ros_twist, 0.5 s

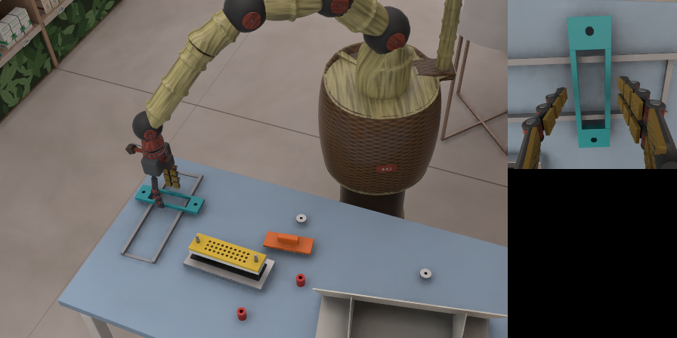R 233 -667 49, -1 1 -100, -94 35 1, 74. Base. Camera 1523 -297 1489, -69 -5 -72, 1 100 -8

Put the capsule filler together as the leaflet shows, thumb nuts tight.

twist: {linear: {x: 0.001, y: 0.001, z: -0.023}, angular: {x: 0.00, y: -0.01, z: 0.00}}
gripper: {position: 0.050}
cmd_vel: {linear: {x: 0.000, y: 0.000}, angular: {z: 0.000}}
